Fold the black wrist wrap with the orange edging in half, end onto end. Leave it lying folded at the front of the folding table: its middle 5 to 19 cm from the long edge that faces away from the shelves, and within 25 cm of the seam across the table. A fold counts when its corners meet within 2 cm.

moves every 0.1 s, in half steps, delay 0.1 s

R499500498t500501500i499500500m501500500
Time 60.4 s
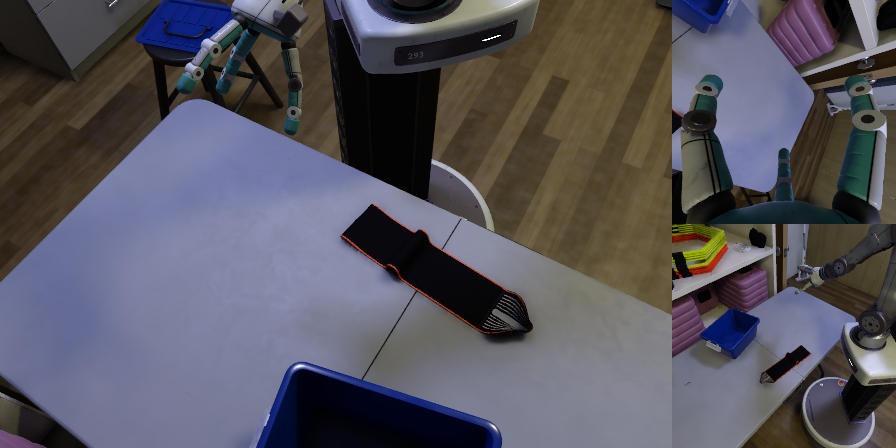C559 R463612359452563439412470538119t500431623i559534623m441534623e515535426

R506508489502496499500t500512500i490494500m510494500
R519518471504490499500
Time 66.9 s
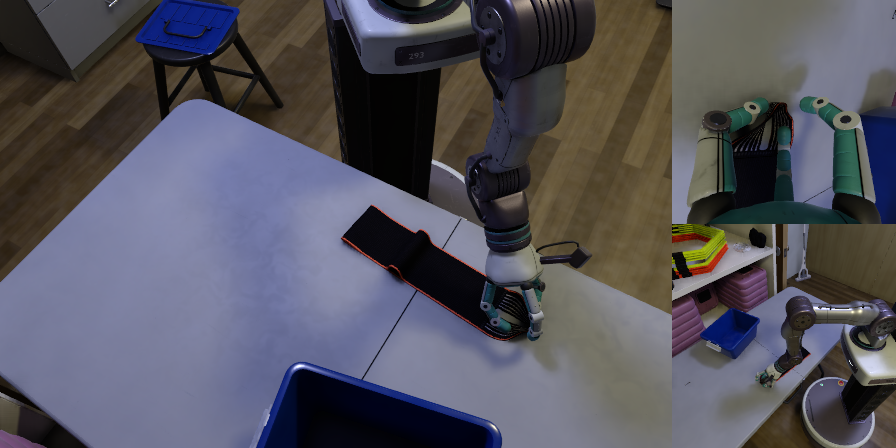C559 R551696323519576438428468439034t500476623i521512623m480512623e541596361

R489504500500502500500t500504500i495497499m504498500
R489504500t500504501i495497500m503498501
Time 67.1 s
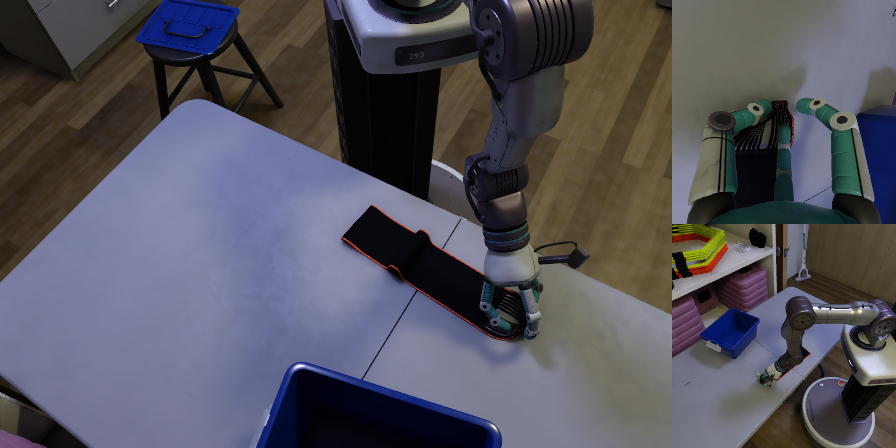C559 R551697323518576438428468439030t500479623i519511623m482511623e540596361

R489504500t500503501m503498501
R490504502500502500500t500504501i496498501m503498501
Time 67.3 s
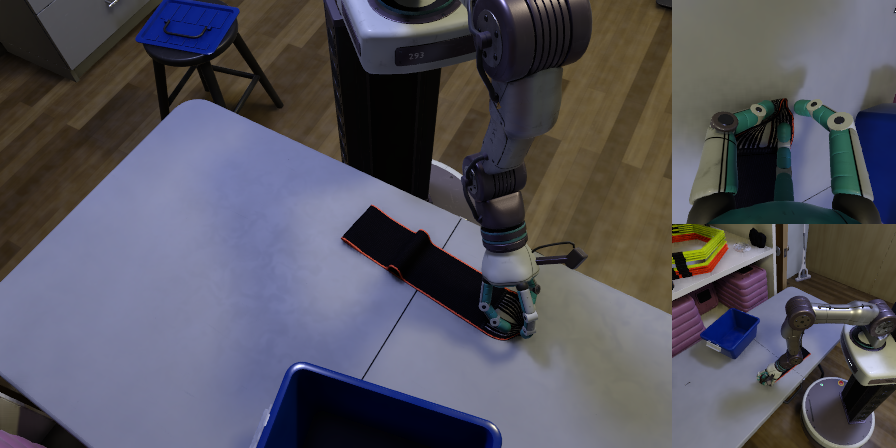C559 R550697323518576438427468440022t500483623i516509623m485509623e540596361

R490504502t500504500i495497500m504498500
R489504500t500504500m504498500
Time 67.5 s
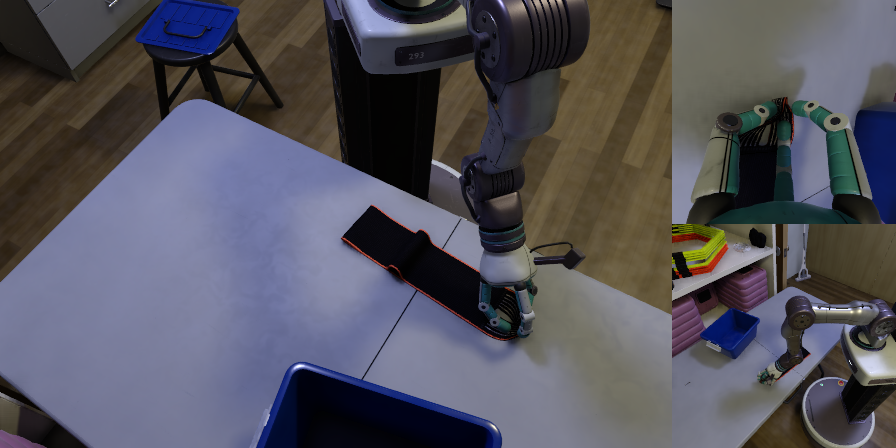C559 R549697324518576437427468440017t500485623i514508623m487507623e539596361

R489504500500502500500t500504500i495497499m504498500
R492504501t500504501i495497500m503498501
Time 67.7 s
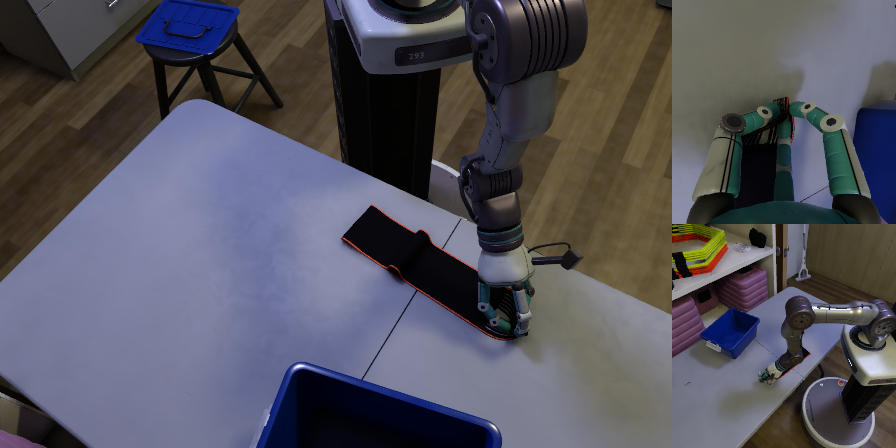C559 R549697324517576437427467441011t500488623i511506624m490506623e539597361

R492504501t500503501i495497500m503498501
R490504502t500504501i495497500m503498501
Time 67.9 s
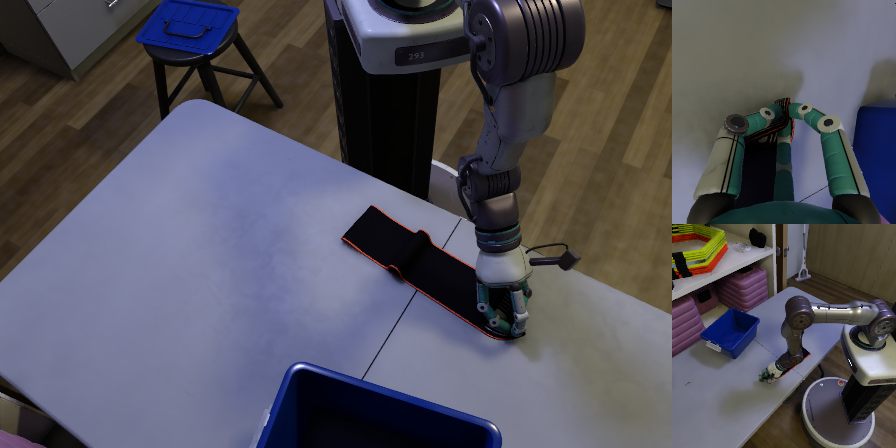C559 R548698324517576437426467441005t500491623i509505623m492504623e539597360

R490506502502502499500t500505500i495497499m504497500
Rt500501499i494496499m506497499
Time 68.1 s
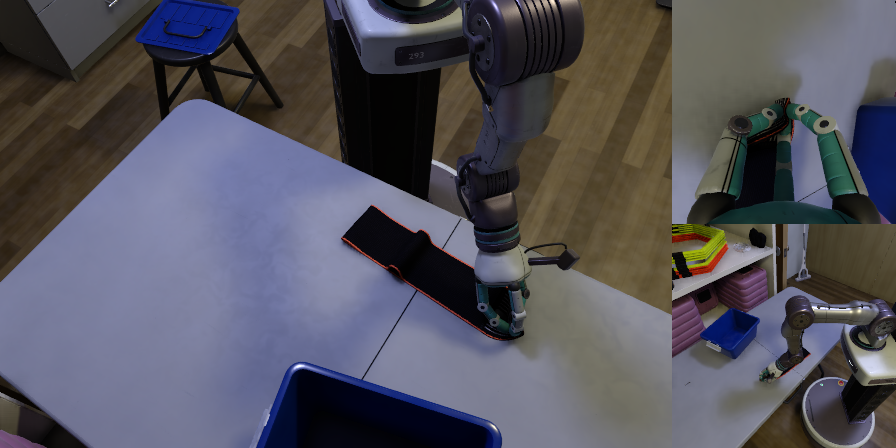C559 R547697324517576437426467441003t500492624i507504624m493504624e538597360

Ri492495501m507496500
Rt500504498i492496500m504498498
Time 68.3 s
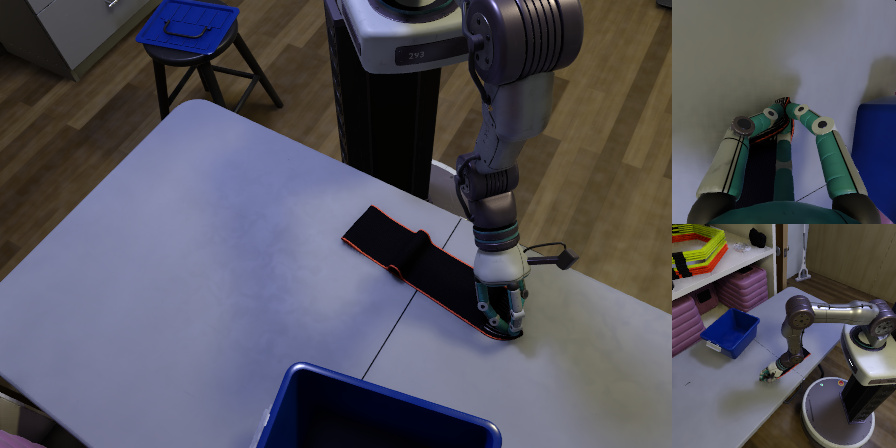C559 R547697324516576437425468442003t500492625i507504625m493504625e538597360

Rt500511495i488493491m511493492
R494506502t500518491i480489482m518489485
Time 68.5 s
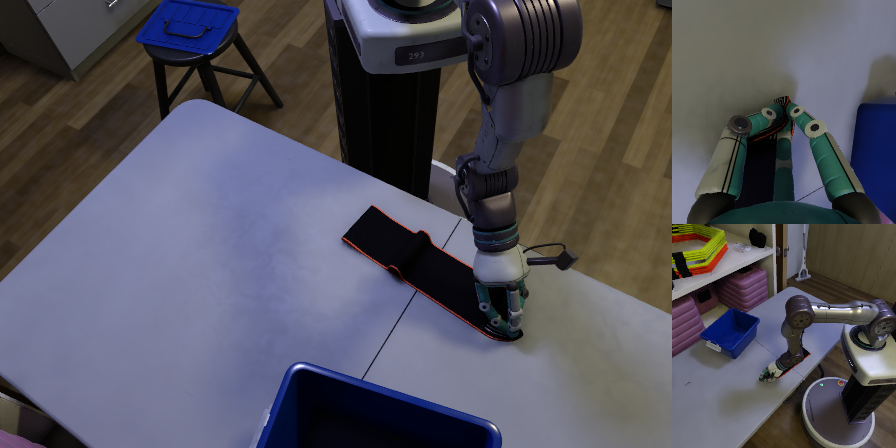C559 R547697324516576437425468442000t500491624i505503628m495503625e538597360

R492500507t500521488i476486476m523487480
R487492512i476486478
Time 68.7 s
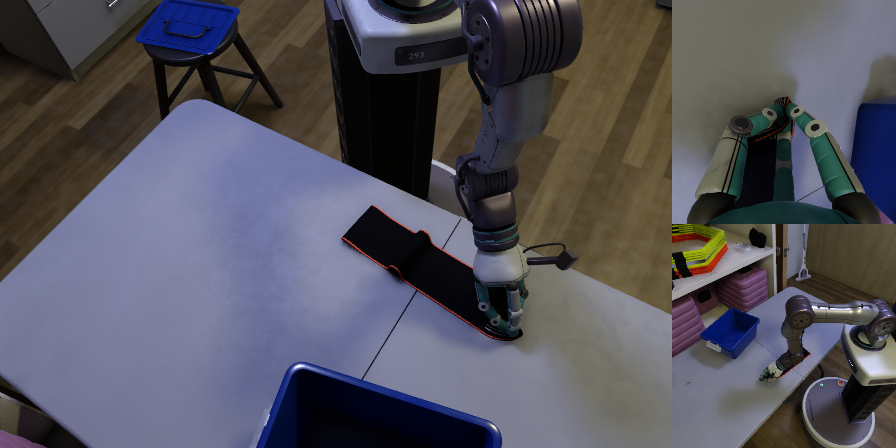C559 R547698324516576437425468442000t500492623i506503626m495503624e538597360

R490490508500500500500m522487481
Rt500516492i482490486m516490488
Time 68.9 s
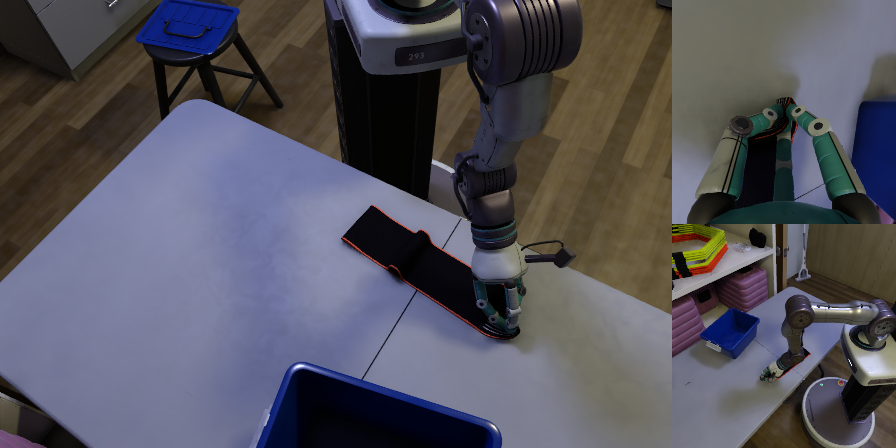C559 R546697325516576437425468442000t500493623i505503625m496502624e538596360

Rt500511495i487493490m511493492
hold
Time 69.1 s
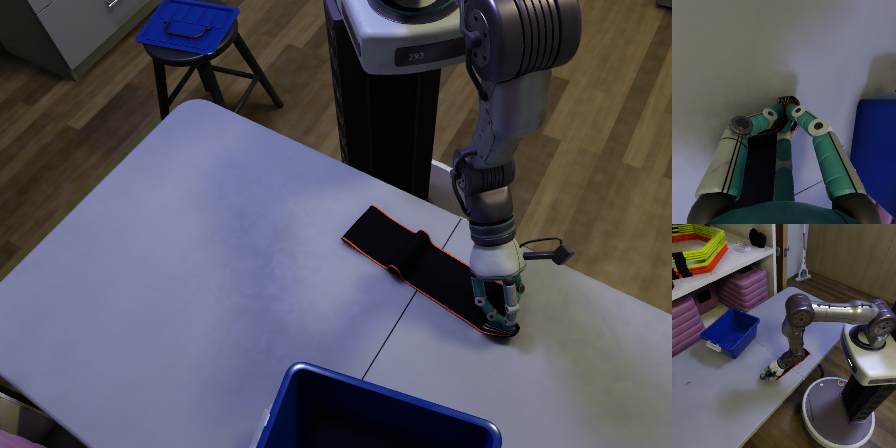C559 R546696325516576437425468442000t500492624i506503625m495503624e537596360

Ri487492491
hold
R496498501
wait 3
R496496501
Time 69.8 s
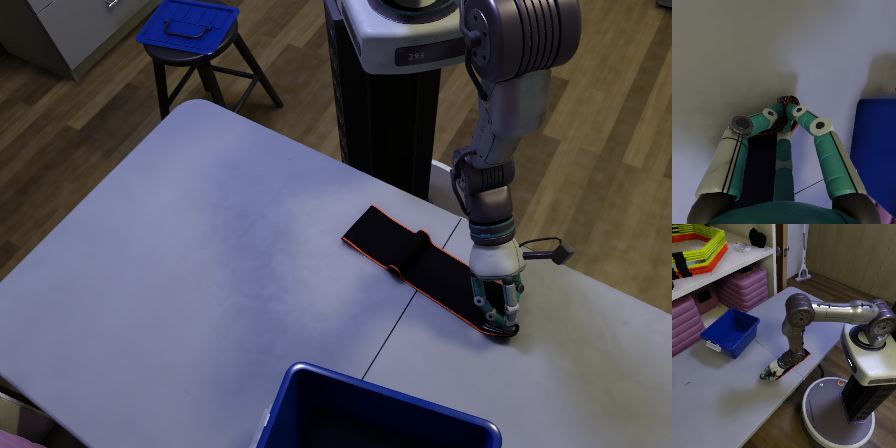C559 R546696326516576437425467442000t500492624i506503625m495503624e537595360

R496482501e500484500
R498466501e500466500
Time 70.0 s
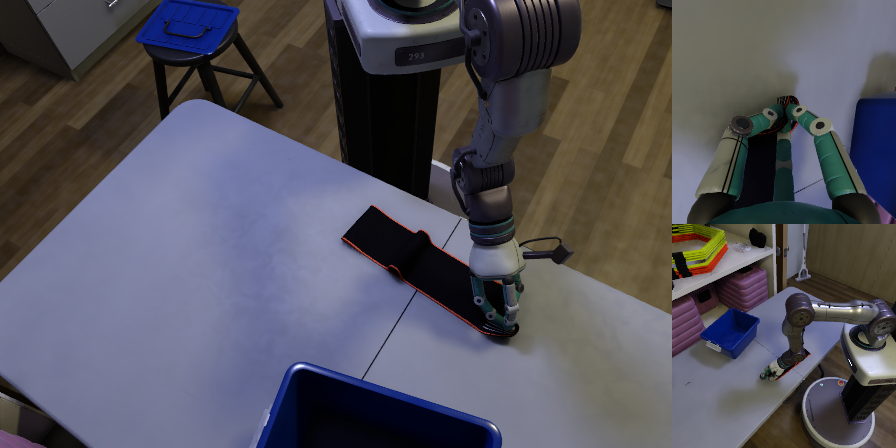C559 R545696326516576437425467442000t500492624i506503625m495503624e537595360

R498452501e500454500
R498446501e501448502
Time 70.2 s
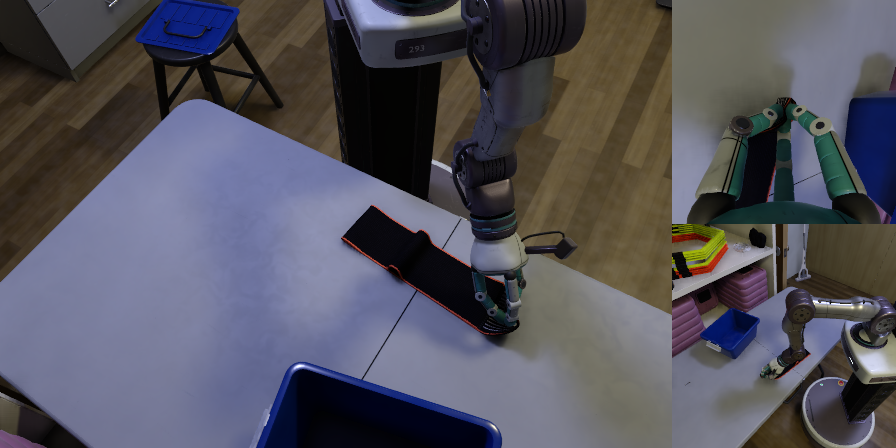C559 R546691325516576437425467442000t500492624i506503625m495503624e537591360

R498450501e500450500
R498454501e500456500
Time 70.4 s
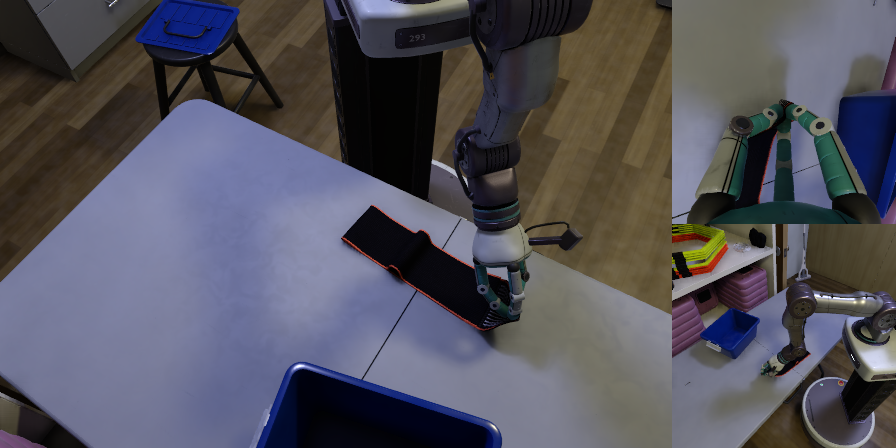C559 R546685326516576437425467442000t500492624i506503625m495503624e537586361

R498462501e499464498
R498476501e501478497
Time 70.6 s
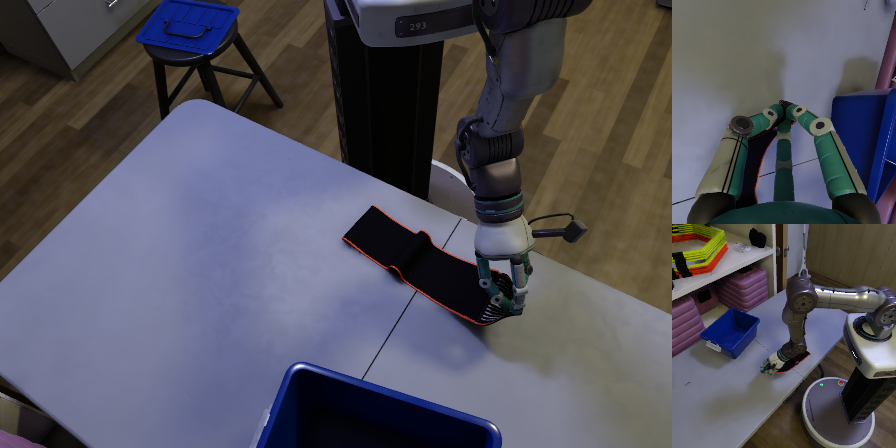C559 R546681326516576437425467442000t500492624i506503625m495503624e537581361

hold
R496498501500500500500
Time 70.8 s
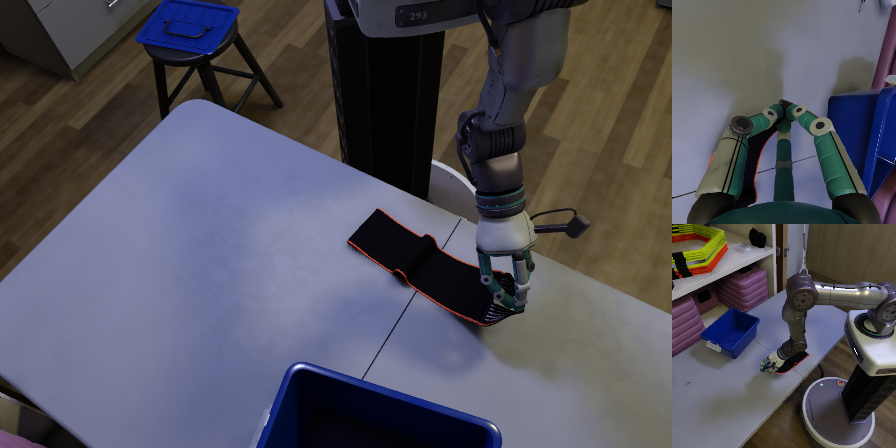C559 R546679326516576437425467442000t500492624i506503625m495503624e537578360

hold
R498498501
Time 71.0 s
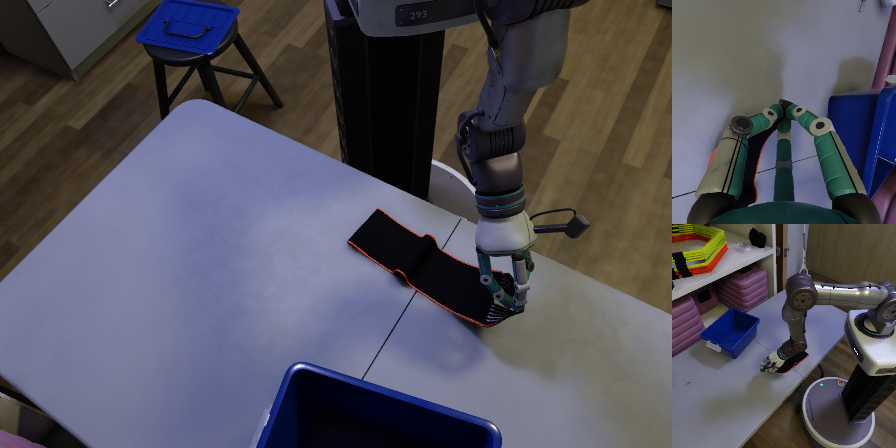C559 R545679326516576437425467442000t500492624i506503625m495503624e537578360

hold
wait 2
R483488516501500502500
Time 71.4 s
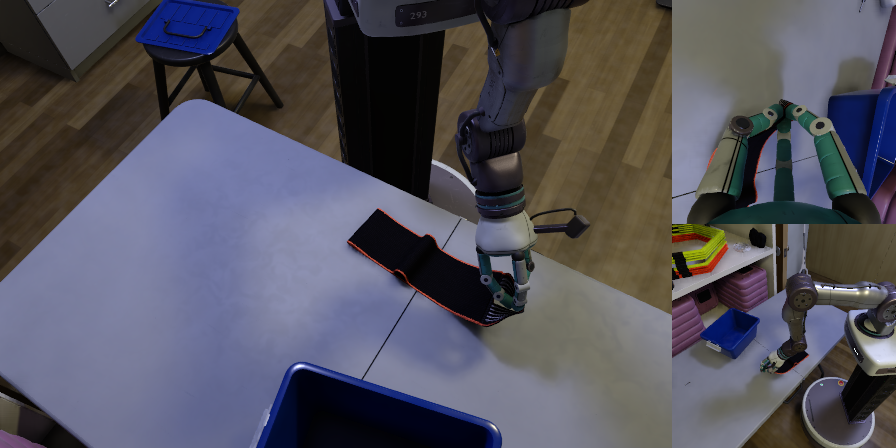C559 R546679326516576437425467442000t500492624i506503625m495503624e537578360

R468478532501502504500
R452468547500502506500
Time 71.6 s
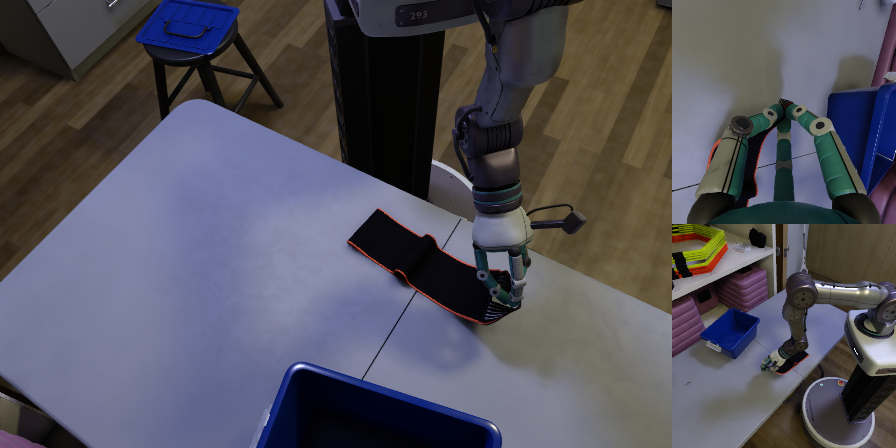C559 R543677328515577437426467442000t500492624i506503625m495503624e537577360

R441464556502502510500t500513494i485491489m514492490
R432470562503502512500t500515492i483490487m516491488
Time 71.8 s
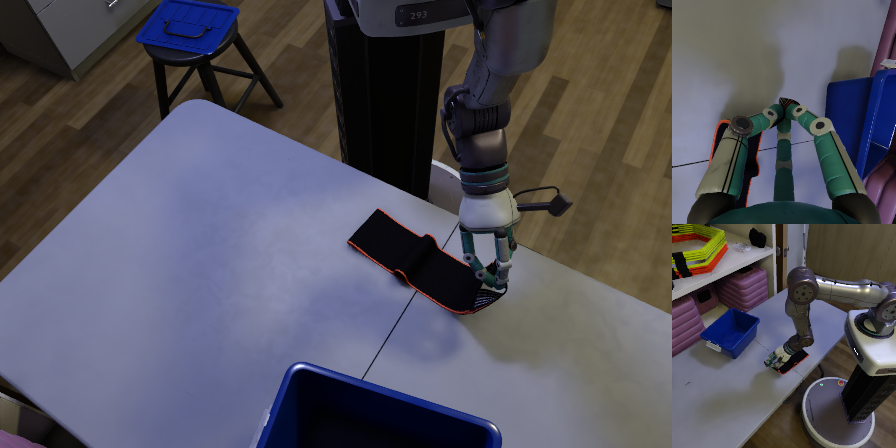C559 R538674333512577438426465442000t500492624i506503625m495503624e534574360

R428480563503504512500t500517491i481489485m518490486
R428500561501504514500t500518490i479488483m520488484
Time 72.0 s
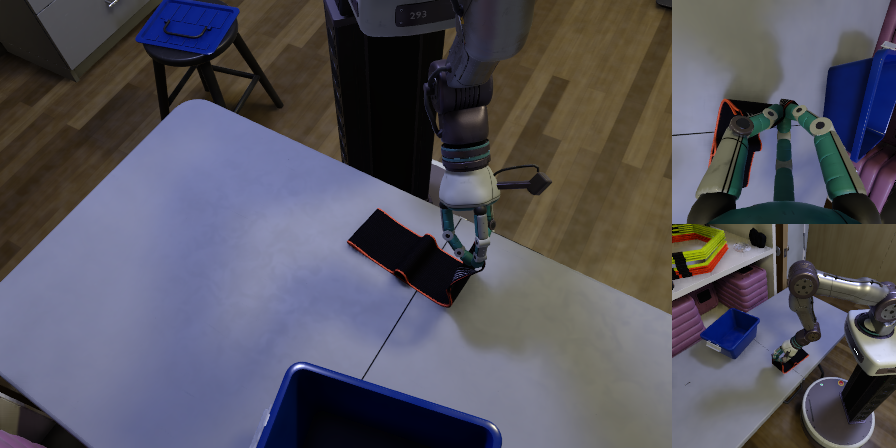C559 R531671340508578438427462443000t500493624i506503625m495503624e530571360

R428522561502502516500t500520488i477487481m522487482
R431540558504502516500i476486480
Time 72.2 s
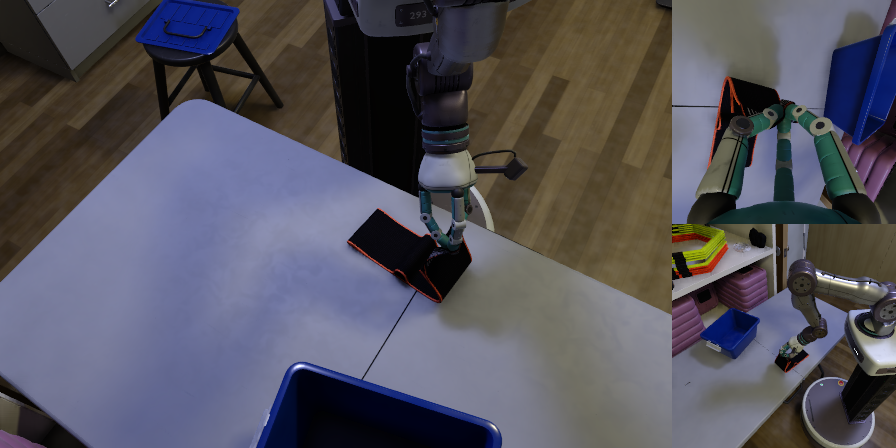C559 R524672347503579439429459443000t500493624i506503625m495503624e525573359

R435550554506504515500t500518490i479488484m520489485
R438556550510502515500t500513494i485491490m514492491
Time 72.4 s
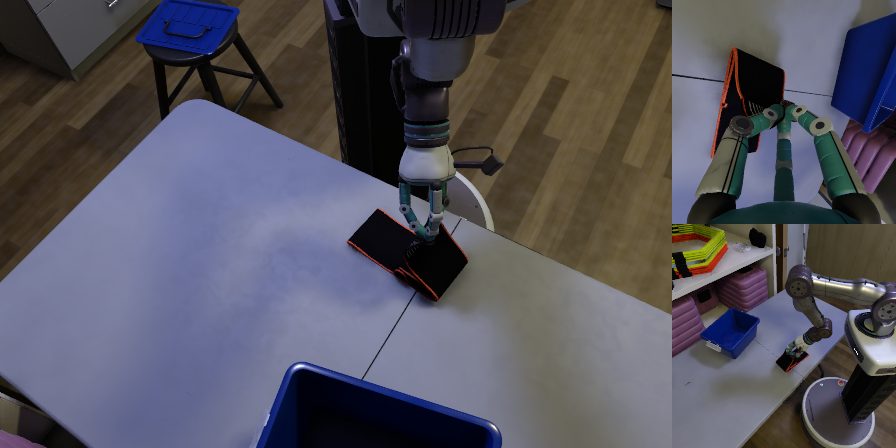C559 R517677353498580440431456443000t500493624i505503625m496503624e519580358

R442558549514500514500t500511495i487493491m512493492
R450552542516500513500t500512494i486492490m513493491
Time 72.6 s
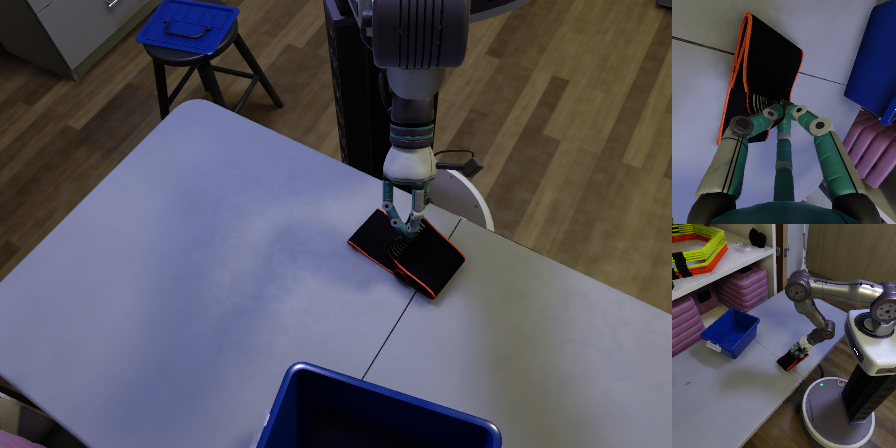C559 R513681357495582442432455442000t500492624i506503625m495503624e513588357

R458542534516500509500t500514493i484491488m515491489
R469530525515500505500t500516491i482489486m517490487
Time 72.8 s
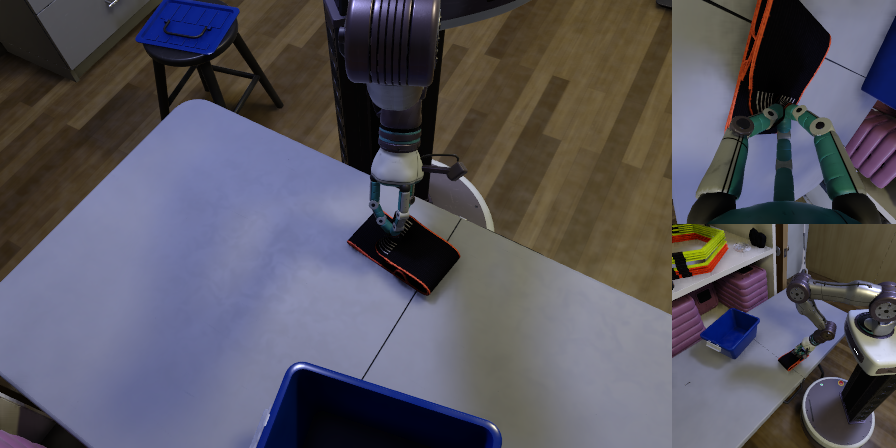C559 R506689363490585448435455439000t500492624i506503625m495503624e507594358

R477520518512500504500t500518490i480488484m519489485
R487510510t500516492i482490487m517490488
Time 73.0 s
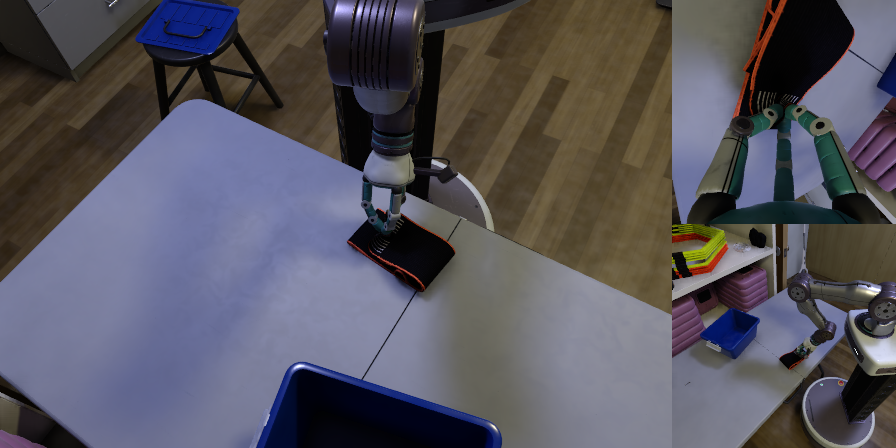C559 R504692365489587453436457436000t500492624i506503625m495503624e503596359

R495504504t500512494i487493491m512493492
hold
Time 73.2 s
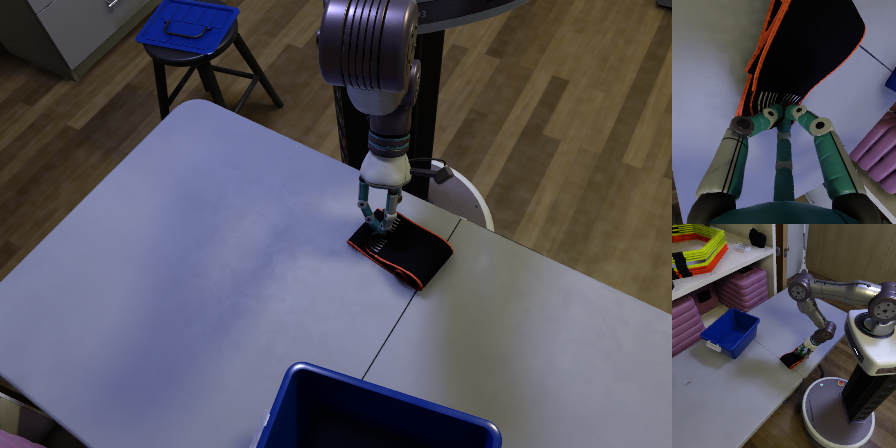C559 R503693366488588454436458436000t500492624i506503625m495503624e502596359

hold
R494498502500502500500
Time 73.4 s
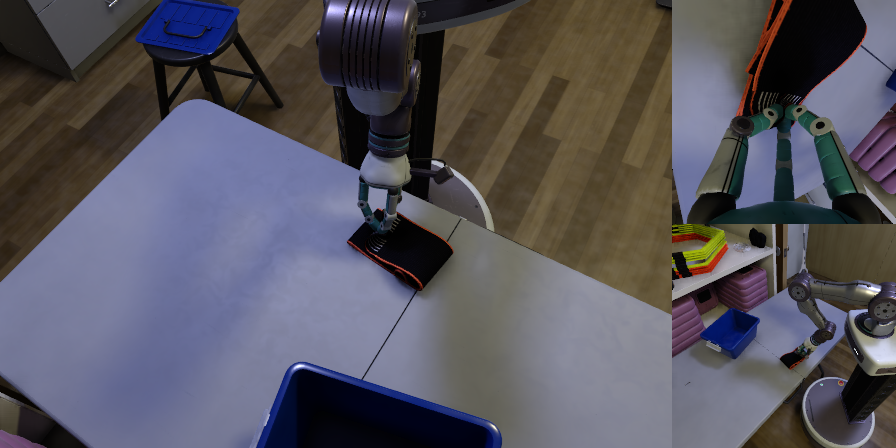C559 R503693366488588454436458436000t500492624i506503625m495503624e501596359

R491498504500504500500
R491500504500504500500
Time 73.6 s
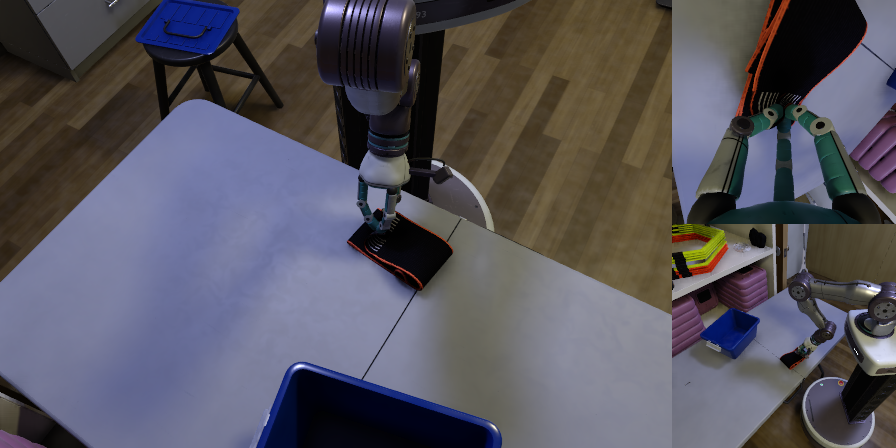C559 R502693366488588455435458436000t500492624i506503625m495503624e501596359

R493500503
R494500502
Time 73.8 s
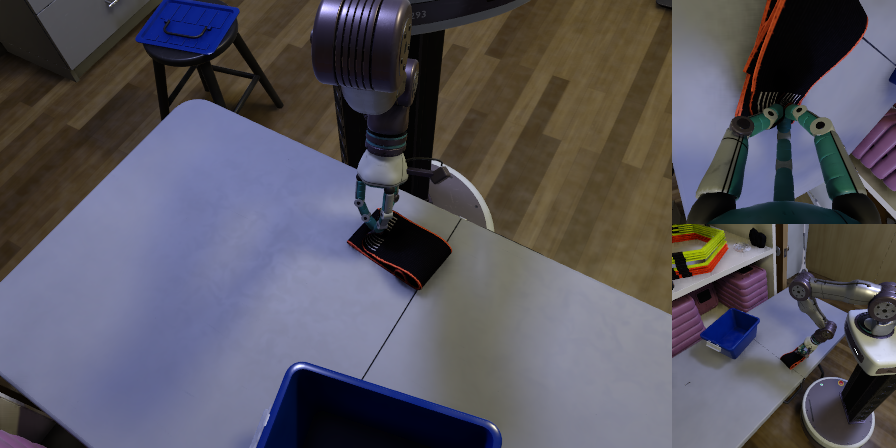C559 R501693367487588455434458437000t500492624i506503625m495503624e500596359

hold
hold
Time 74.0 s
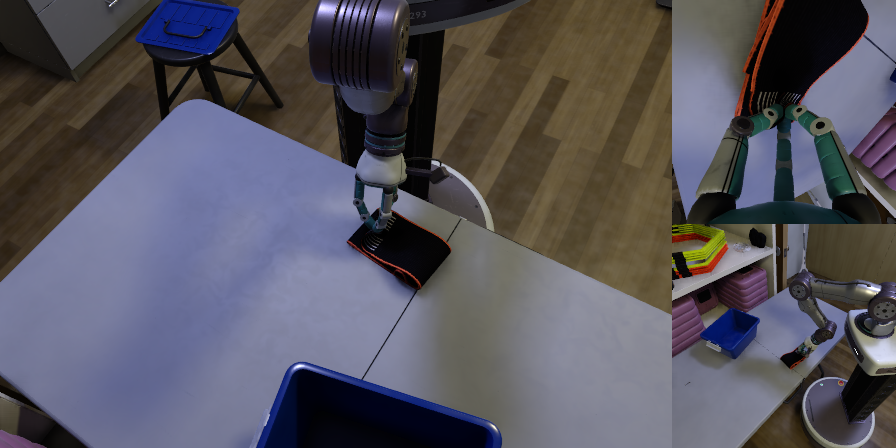C559 R501693367487588455434458437000t500492624i506503625m495503624e499596360

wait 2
R498496501t500508496i490494493m509495494
R498492501t500494499i504502498m495503498
